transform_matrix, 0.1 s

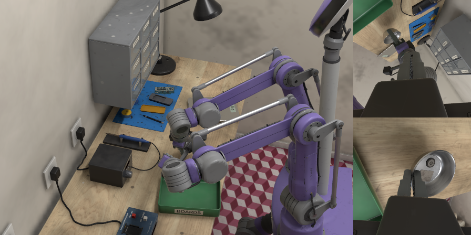R 388 24 82, -3 -38 -93, -7 -92 38, 4. L 390 252 264, 30 -80 -52, 89 3 46, 3. Camera 124 1347 1367, 17 -75 -64, -97 -25 4
right matrix: 0.997 -0.072 -0.030 0.388 -0.078 -0.923 -0.376 0.024 0.000 0.377 -0.926 0.082; gripper: 0.004
left matrix: 0.355 0.886 0.299 0.390 0.603 0.028 -0.797 0.252 -0.714 0.464 -0.524 0.264; gripper: 0.003

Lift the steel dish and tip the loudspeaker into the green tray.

right matrix: 0.982 -0.176 -0.071 0.375 -0.190 -0.910 -0.369 0.070 0.000 0.376 -0.927 0.097; gripper: 0.000
left matrix: 0.362 0.875 0.322 0.336 0.771 -0.086 -0.631 0.266 -0.524 0.477 -0.706 0.240; gripper: 0.000
